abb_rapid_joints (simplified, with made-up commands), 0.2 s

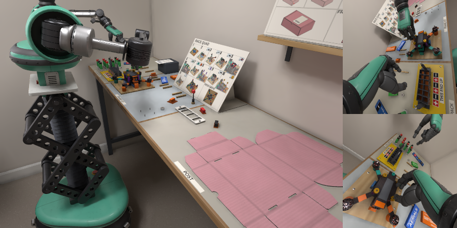R joints 79 23 -82 96 89 -59 -22, 419 99 113, 1 0 -100, -1 100 0, 21, tips 14 28 124, 24 65 125, 7 65 126, -10 40 66, -21 39 59. L joints 72 102 -67 118 117 -58 -41, 384 353 185, 1 0 -100, -64 77 0, 21, tips 15 -22 125, 15 -72 125, 6 -44 75, -10 -40 66, -21 -39 60. Torso joints 294. Base. Camera 2 -1163 494, 40 79 -47, 89 -46 -1
T_ROB_R: MoveAbsJ [79.1,22.8,-81.9,96.1,88.7,-58.5,-21.8], v10, fine, tool0;
T_ROB_R: g_MoveTo 21.5;
T_ROB_R: Set_thumb [14.4,28.5,124.5];
T_ROB_R: Set_index [23.8,65.1,125.2];
T_ROB_R: Set_middle [6.7,64.8,125.5];
T_ROB_R: Set_ring [-9.7,40.0,66.1];
T_ROB_R: Set_little [-21.4,38.7,59.4];
T_ROB_L: MoveAbsJ [71.5,101.7,-67.3,118.0,117.2,-57.9,-40.5], v10, fine, tool0;
T_ROB_L: g_MoveTo 21.2;
T_ROB_L: Set_thumb [15.4,-21.6,124.7];
T_ROB_L: Set_index [14.8,-72.1,125.3];
T_ROB_L: Set_middle [6.2,-43.7,74.6];
T_ROB_L: Set_ring [-10.0,-40.0,66.0];
T_ROB_L: Set_little [-21.0,-38.9,59.7];
Set_torso [293.8];
Set_base [0.0,0.0,0.0];

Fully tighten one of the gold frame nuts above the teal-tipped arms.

T_ROB_R: MoveAbsJ [79.7,15.9,-81.7,87.7,95.8,-62.0,-35.2], v200, fine, tool0;
T_ROB_R: Set_thumb [14.6,28.4,124.5];
T_ROB_R: Set_index [23.7,65.2,125.2];
T_ROB_R: Set_middle [6.7,64.9,125.5];
T_ROB_R: Set_ring [-9.8,40.0,66.2];
T_ROB_R: Set_little [-21.2,38.8,59.5];
T_ROB_L: MoveAbsJ [71.6,101.8,-67.1,118.1,117.3,-58.0,-40.4], v10, fine, tool0;
T_ROB_L: g_MoveTo 20.7;
T_ROB_L: Set_thumb [15.5,-21.6,124.8];
T_ROB_L: Set_index [15.1,-71.9,125.3];
T_ROB_L: Set_middle [5.4,-43.8,75.2];
T_ROB_L: Set_ring [-10.1,-40.1,66.5];
T_ROB_L: Set_little [-20.8,-38.9,59.7];
Set_torso [292.7];
